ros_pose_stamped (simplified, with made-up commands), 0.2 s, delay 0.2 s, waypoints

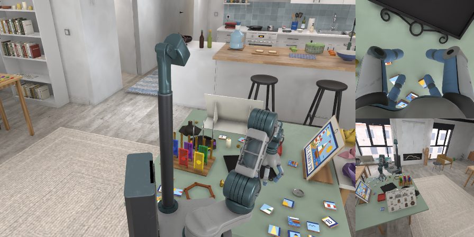R 469 347 890, -1 0 -100, 87 -49 0, 76, tips 0 -48 157, 47 0 157, 0 47 157, -47 0 157. Base. Camera -118 -707 1801, 10 89 -45, 99 -12 0
pose: {position: {x: 0.4693, y: 0.3473, z: 0.8901}, orientation: {x: -0.864, y: -0.504, z: 0.003, w: 0.000}}
gripper: {position: 0.0761}
thumb: {thumb_x: 0.0000, thumb_y: -0.0477, thumb_z: 0.1573}
index: {index_x: 0.0472, index_y: 0.0000, index_z: 0.1571}
middle: {middle_x: 0.0000, middle_y: 0.0475, middle_z: 0.1574}
ring: {ring_x: -0.0472, ring_y: 0.0000, ring_z: 0.1573}
base: {forward: 0.0000, left: 0.0000, turn_left: 0.000}

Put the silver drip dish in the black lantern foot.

pose: {position: {x: 0.5214, y: 0.3325, z: 0.8819}, orientation: {x: -0.878, y: -0.478, z: -0.002, w: -0.001}}
gripper: {position: 0.0762}
thumb: {thumb_x: 0.0000, thumb_y: -0.0479, thumb_z: 0.1572}
index: {index_x: 0.0478, index_y: 0.0000, index_z: 0.1569}
middle: {middle_x: 0.0000, middle_y: 0.0476, middle_z: 0.1574}
ring: {ring_x: -0.0479, ring_y: 0.0000, ring_z: 0.1571}
base: {forward: 0.0001, left: 0.0000, turn_left: -0.001}
